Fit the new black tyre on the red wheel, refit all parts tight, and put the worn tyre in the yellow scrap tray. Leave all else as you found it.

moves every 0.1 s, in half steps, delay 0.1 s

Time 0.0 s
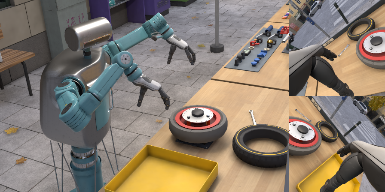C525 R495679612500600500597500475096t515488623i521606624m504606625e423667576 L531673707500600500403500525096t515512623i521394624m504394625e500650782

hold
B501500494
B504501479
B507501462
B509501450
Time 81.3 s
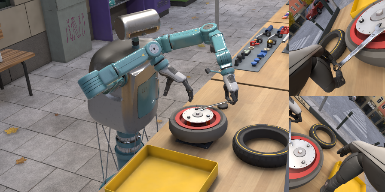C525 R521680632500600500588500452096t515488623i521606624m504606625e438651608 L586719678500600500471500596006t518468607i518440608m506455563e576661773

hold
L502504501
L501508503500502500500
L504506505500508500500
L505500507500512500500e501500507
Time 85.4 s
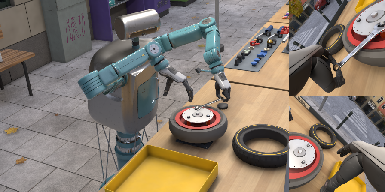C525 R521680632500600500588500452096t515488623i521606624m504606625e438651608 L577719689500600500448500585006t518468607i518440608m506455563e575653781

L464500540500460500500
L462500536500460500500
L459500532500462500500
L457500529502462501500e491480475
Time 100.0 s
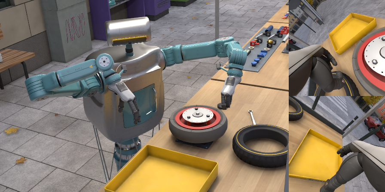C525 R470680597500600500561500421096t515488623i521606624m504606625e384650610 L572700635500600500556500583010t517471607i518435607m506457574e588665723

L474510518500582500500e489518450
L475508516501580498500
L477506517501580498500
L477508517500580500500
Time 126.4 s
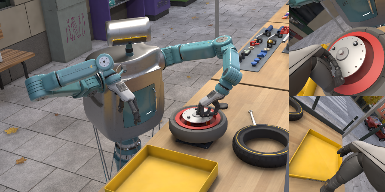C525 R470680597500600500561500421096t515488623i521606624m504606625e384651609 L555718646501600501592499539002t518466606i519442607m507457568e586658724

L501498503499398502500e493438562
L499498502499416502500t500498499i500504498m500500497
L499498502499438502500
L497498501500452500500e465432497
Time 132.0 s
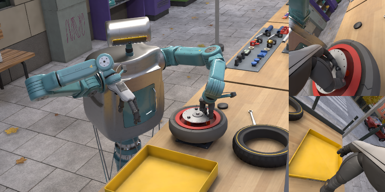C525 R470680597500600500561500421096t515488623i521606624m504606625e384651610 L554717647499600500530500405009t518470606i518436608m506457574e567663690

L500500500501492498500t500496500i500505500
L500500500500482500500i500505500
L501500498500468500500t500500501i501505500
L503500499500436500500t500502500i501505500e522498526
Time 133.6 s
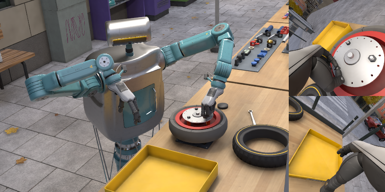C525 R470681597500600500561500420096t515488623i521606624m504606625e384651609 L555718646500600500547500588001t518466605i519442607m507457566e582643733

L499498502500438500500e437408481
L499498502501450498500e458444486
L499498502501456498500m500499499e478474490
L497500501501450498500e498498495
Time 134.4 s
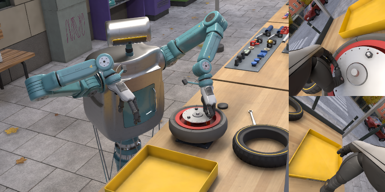C525 R470680597500600500561500421096t515488623i521606624m504606625e384650610 L555717647499600501459499591002t517465605i519442608m507456563e578638726

L499498502499420497500
L497498501499420497500
L497498501501420498500
L497498501501420498500
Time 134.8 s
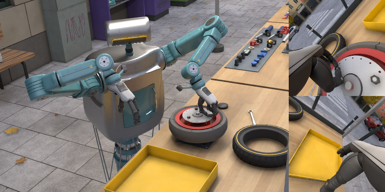C525 R470680597500600500561500421096t515488623i521606624m504606625e384650610 L555717648499600500415499553002t517465605i519442608m507456563e571636713

L497498501501420498500e455496436
L497500501501422498500
L497498501501422498500
L497498501501422498500e482534449
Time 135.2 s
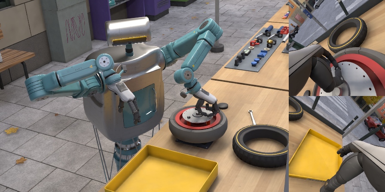C525 R470680597500600500561500420096t515488623i521606624m504606625e384651610 L555717648499600499400499497002t518465605i519442608m507456563e564637701

L496500498501422498500
L498500499503436499500t501498500i501506498m500499499
L498500499500466500500
hold
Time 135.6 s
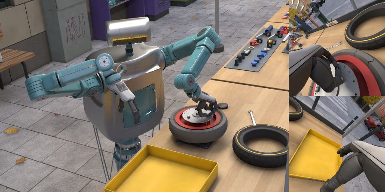C525 R470680597500600500561500421096t515488623i521606624m504606625e384651609 L555717648500600500414500449002t518466606i519442608m507455563e561643694

L498500499500500500500
hold
hold
L498498499
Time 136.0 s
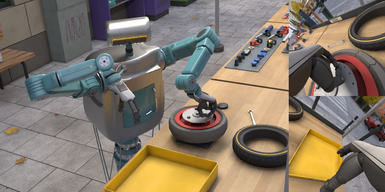C525 R470680597500600500561500421096t515488623i521606624m504606625e384651610 L554717648500600500415500447002t518466606i519442608m507455562e561643694

L498492499
L498486499
L498480499
L500478500t499496498i500504498m500500501
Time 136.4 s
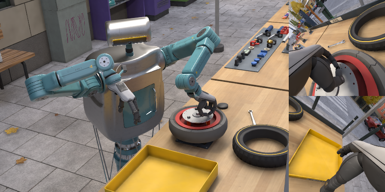C525 R470680597500600500561500421096t515488623i521606624m504606625e384651610 L554715648500600500415500448002t519466607i519444608m507455562e561641695

L502480501t500496498i500501500m500501502
L500488500m500501503
Lt500497498m500501504
hold
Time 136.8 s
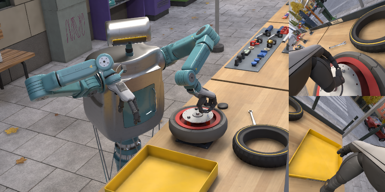C525 R470680597500600500561500421096t515488623i521606624m504606625e384651609 L554712648500600500415500448001t518466607i519444608m507456565e561640696

hold
L504488502500506500500
L507478504500514500500
L517482511500536500500
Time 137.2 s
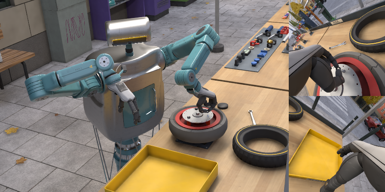C525 R470681597500600500561500421096t515488623i521606624m504606625e384651609 L555710648500600500413500451001t518466606i519443608m507456567e562639697

L526494519500558500500e532480554
L532498525500572500500
L536500527500578500500
L538500526500580500500t500496498i500503499
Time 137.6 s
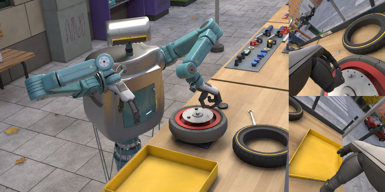C525 R470680597500600500561500421096t515488623i521606624m504606625e384650610 L560708652500600500400500492001t518466606i519443608m507456567e571636712

L538500526500580500500m500500499e554514605
L536500527500580500500t500495497i500504498m500500498e548522611
L534500526500580500500e545536616
L536500527500580500500m500499498e540550618
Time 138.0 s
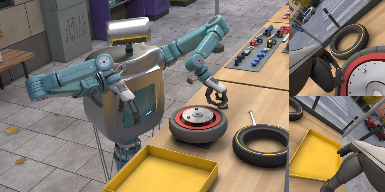C525 R470680597500600500561500421096t515488623i521606624m504606625e384651610 L568709657500600500413500549001t518466606i518444608m507456566e582641735

L537500527500582500500m500499498e528558614
L536500527500582500500e523572604
L536500527500580500500e514574586
L538500526500578500500
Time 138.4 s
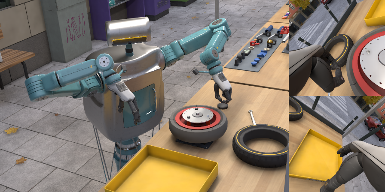C525 R470680597500600500561500421096t515488623i521606624m504606625e384651610 L576709663500600500456500590002t518466606i518444608m507455564e587655757

L537500525500578500500
L535500524500580500500
L535502524501578498500
L533518523499574497500
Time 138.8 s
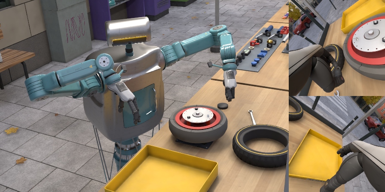C525 R470680597500600500561500421096t515488623i521606624m504606625e384651610 L584709668499600500511500599002t518466606i518444608m507455563e587663763

L530540521500570500500
L521574516500552500500e510520478
L511606509500528500500e507524483
L505614503501512498500e507528483
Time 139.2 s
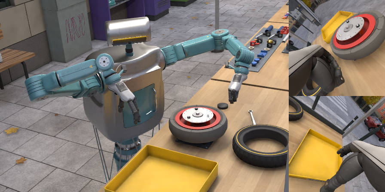C525 R470680597500600500561500421096t515488623i521606624m504606625e384651610 L589720672499600500552500586002t518466606i518444608m507455563e589668760

L502608501e506528485
L498582499
L500554500
L500534500i500503499m500500499
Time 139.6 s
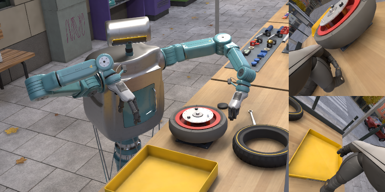C525 R470681597500600500561500421096t515488623i521606624m504606625e384650610 L589740672500600501554500584002t518466606i518444608m507455563e590673757

L499528502t500497498i500502499m500500501
L499526502m500501502
L500522500m500501503
L501514498m500501503
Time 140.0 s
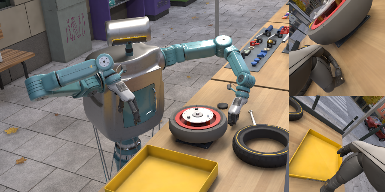C525 R470680597500600500561500421096t515488623i521606624m504606625e384650610 L589747673500600501554500584001t518466606i518443608m507456565e590675756

L500506500
hold
Li501504499
hold
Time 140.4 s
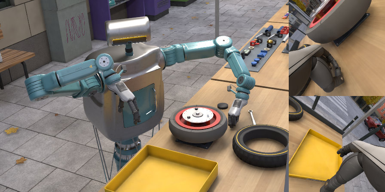C525 R470680597500600500561500421096t515488623i521606624m504606625e384650610 L589747672500600500554500584001t518465605i518442608m507456567e590675756

Lt500499500i500502500
Lt500501500i500500499
Li500499499
Lt500502500i500498499
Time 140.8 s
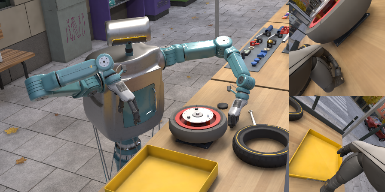C525 R470680597500600500561500421096t515488623i521606624m504606625e384650610 L589747672500600500554500584002t518466605i518442609m507456567e591675756

Lt500503501i499497500
Lt500505501i499495500
Lt500505501i499493500m500500503
Lt500502500m500500505
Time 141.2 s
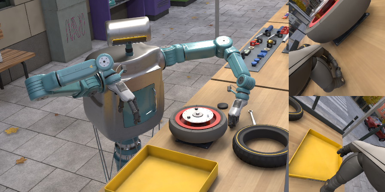C525 R470680597500600500561500421096t515488623i521606624m504606625e384650610 L589748672500600500554500584008t518470606i518438608m507456567e590675756

Li500496499m500500506
hold
Li500501500
Lt500500501
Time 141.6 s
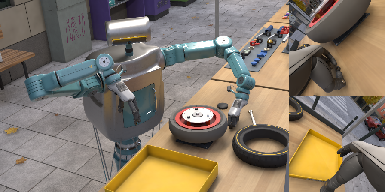C525 R470680597500600500561500421096t515488623i521606624m504606625e384650610 L589748672500600501554500584011t518471606i517433607m507456573e590675756

hold
Li500501500m500500501
hold
L500490500
L500476500
L498454499
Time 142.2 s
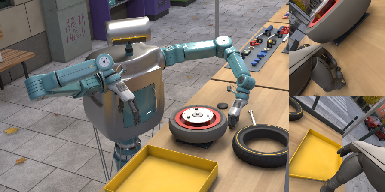C525 R470680597500600500561500421096t515488623i521606624m504606625e384650610 L589746672500600501554500584011t518471607i517434608m507457574e590675756

L498434499e497474510
L500410500e495466513
L502390501
L500380500
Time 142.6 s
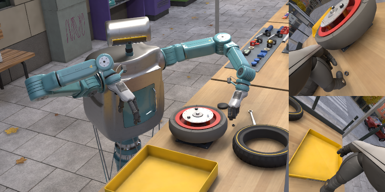C525 R470680597500600500561500421096t515488623i521606624m504606625e384650610 L589730672500600500554500584011t518471607i517435608m507457574e589669759

L500380500
L501386498e494466499
L498396499e494464494
L498422499e496472491
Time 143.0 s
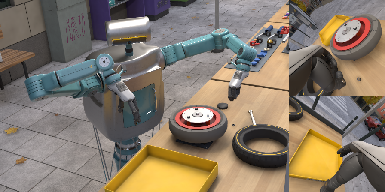C525 R470680597500600500561500421096t515488623i521606624m504606625e384651609 L589705672500600500554500584011t518471607i517435608m507456574e588662759

L500452500e498482492
L501476498
hold
hold
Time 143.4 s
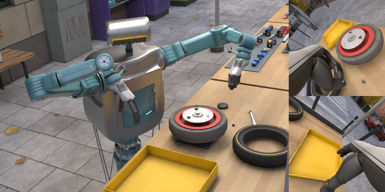C525 R470680597500600500561500421096t515488623i521606624m504606625e384651610 L589696672500600501554500584011t518471607i517435608m507456574e588659758

hold
B500497503
B501487514
B503472529
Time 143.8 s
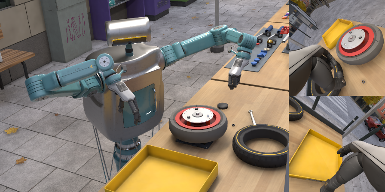C525 R471680596500600500562500422096t515488623i521606624m504606625e385651607 L589696673500600500553500585011t518471607i517435608m507456574e586659759

B504458543
B505450551
B506450551
L502500501 B505456545
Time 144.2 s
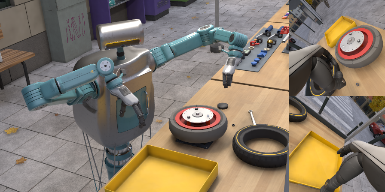C525 R475680585500600500573500431096t515488623i521606624m504606625e388651584 L580696678500600500540500592011t518471607i517435608m507456574e565659763

B503468533
B501485517
B500492510
B498483519
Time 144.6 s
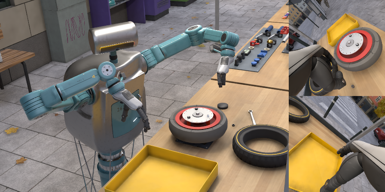C525 R478680581500600500577500437096t515488623i521606624m504606625e391651573 L576696681500600500533500594010t518471607i517435608m507456574e555659764

B496467536
B494455548
B494449553
B495451551
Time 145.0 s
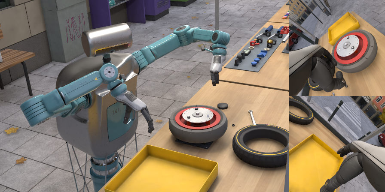C525 R481680575500600500585500447096t515488623i521606624m504606625e396651556 L565696688500600500521500598010t518471607i517435608m507456574e533659767

B496461542
B497476526
hold
hold
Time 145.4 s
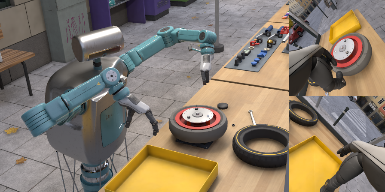C525 R483680571500600500589500455096t515488623i521606624m504606625e400651545 L557696690500600501512499599010t518471607i517435608m507456574e518659767

hold
hold
hold
hold
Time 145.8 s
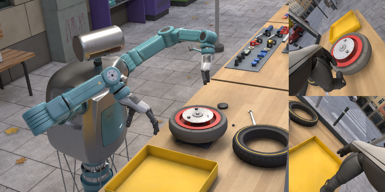C525 R483680571500600500589500455096t515488623i521606624m504606625e400651545 L558696691500600500512500599010t518471607i517435608m507456574e519659768

hold
L496502491500512500500
L488504480500526500500
L481508464500546500500
L473512453500562500500
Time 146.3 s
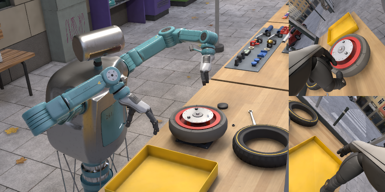C525 R483680571500600500589500455096t515488623i521606624m504606625e400651545 L556697688500600501525499597011t518471607i517435608m507457574e522659763

L467512443500574500500e540492424
L465512439500578500500e539492412
L465514439500580500500e537496404
L467514440500580500500e531502398
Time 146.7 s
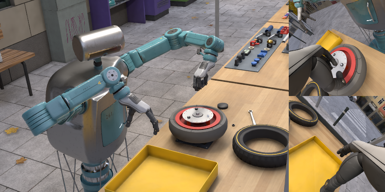C525 R483681571500600500589500455096t515488623i521606624m504606625e401651545 L549699676500600500572500570010t518471607i517435608m507456574e530658745

L467514440500580500500e523502396
L467514440500580500500e515500390
L467512440500580500500e506502389
L465512439500580500500e498506387
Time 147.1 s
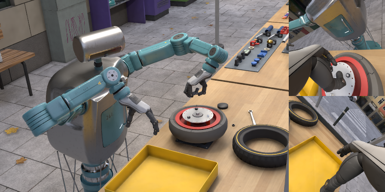C525 R484680571500600500589500455096t515488623i521606624m504606625e400650545 L542702663500600500599500517010t518471607i517435608m507456574e534658722

L465516439500578500500e490506389
L468514439500578500500e480508395
L469512444500574500500e471496404
L473512453500564500500e465480419
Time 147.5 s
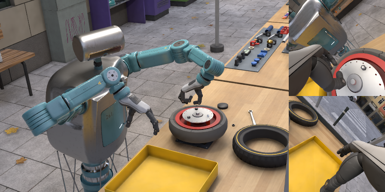C525 R483681571500600500589500455096t515488623i521606624m504606625e401651545 L535705651499600500591500460010t518471607i517435608m507456574e530659699

L482510470498542499500e473478449
L491512484498522499500e486490472
L497508494
L499504497500502500500
